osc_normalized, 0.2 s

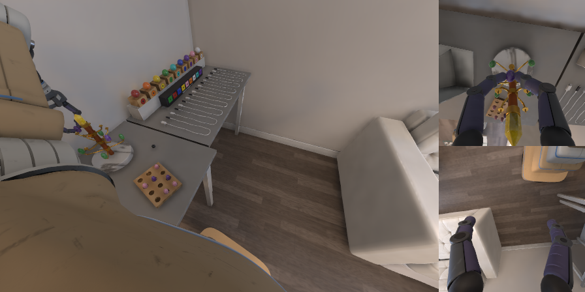R 339 -375 302, 0 0 -100, 0 100 0, 126, tips 0 -74 146, 0 74 147. L 149 750 190, 0 0 -100, 94 34 0, 11, tips 0 12 146, 0 -16 146. Base. Head 32 50. Camera 87 43 585, 54 34 -77, 53 -85 0

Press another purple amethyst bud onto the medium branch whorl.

[0.000, 0.000, 0.000, 0.000, 0.000, 0.000, -1.00, 0.000, 0.000, 0.000, 0.000, 0.000, 0.000, 0.000, -0.002, 0.000, 0.000, 0.000, 0.000, 1.00, 0.000, 0.000, 0.000, 0.000, 0.000, 0.000, 0.000, 0.000, 0.000, 0.000, 0.000]
